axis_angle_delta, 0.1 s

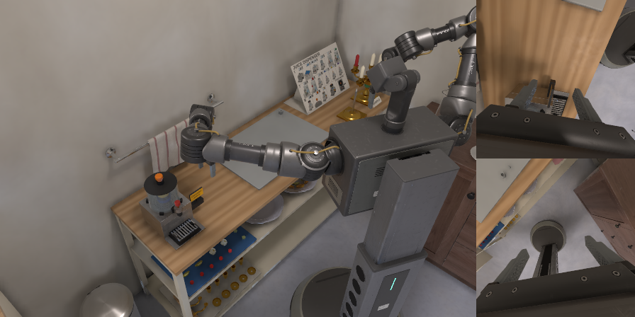R 374 -201 1174, 0 0 -100, 0 -100 0, 110. L 446 548 951, 0 0 -100, -88 -47 0, 70. Base. Camera -777 715 2094, 73 -18 -66, -28 -96 -4

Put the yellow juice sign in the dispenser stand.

right position: -0.1 0.1 0.1; rotation: 0.04 -1.00 -0.04 0.1
left position: 0.2 -0.5 0.2; rotation: 0.01 -1.00 -0.10 0.2
base: 0.0 0.0 0.0
